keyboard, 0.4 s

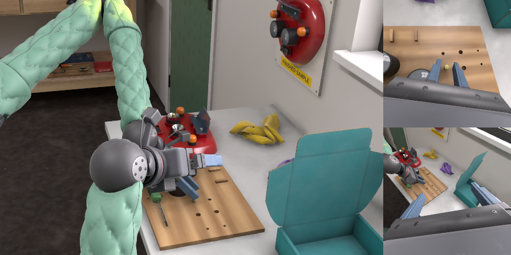R 13 517 821, 53 43 73, 83 -42 -36, 110. L 34 780 1113, 68 74 -2, -2 0 -100, 28. Camera 1608, 2 47 88, 100 -4 0

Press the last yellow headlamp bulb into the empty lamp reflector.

L> f1 x28
